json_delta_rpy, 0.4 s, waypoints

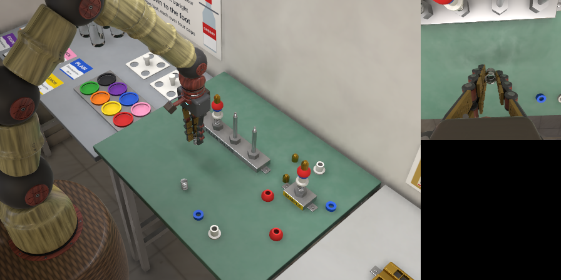R 537 30 120, 0 1 -100, -1 -100 -1, 19. Base. Camera -88 -809 1203, 43 53 -73, 76 -65 -3

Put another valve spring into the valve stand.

{"arm": {"position": {"x": 136.6, "y": -26.7, "z": 80.0}, "rotation": {"roll": -0.1, "pitch": -0.2, "yaw": -0.1}, "grip": 0.00}}
